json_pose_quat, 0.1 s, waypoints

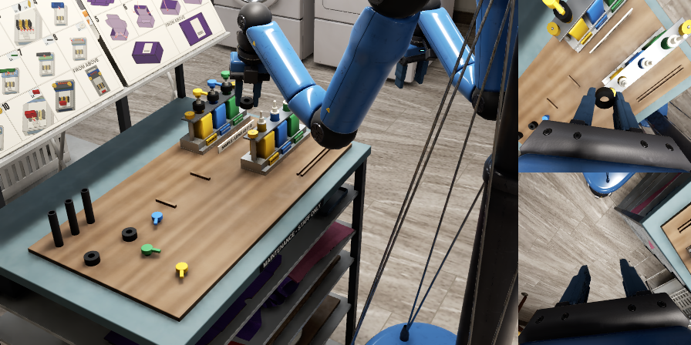R 300 -336 165, 14 -8 -99, 48 88 -1, 53. L 533 80 211, 19 -5 -98, -73 -67 -11, 33. Base. Camera -419 1220 941, 53 -66 -54, -79 -61 -3
{"right": {"position": [0.300, -0.336, 0.165], "rotation": [0.076, 0.248, 0.966, -0.023], "gripper": 0.053}, "left": {"position": [0.533, 0.080, 0.211], "rotation": [0.015, -0.908, 0.406, -0.100], "gripper": 0.033}, "base": [0.000, 0.000, 0.000]}

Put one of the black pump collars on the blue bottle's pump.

{"right": {"position": [0.300, -0.337, 0.165]}, "left": {"position": [0.528, 0.024, 0.219], "rotation": [0.013, -0.907, 0.413, -0.085], "gripper": 0.026}}
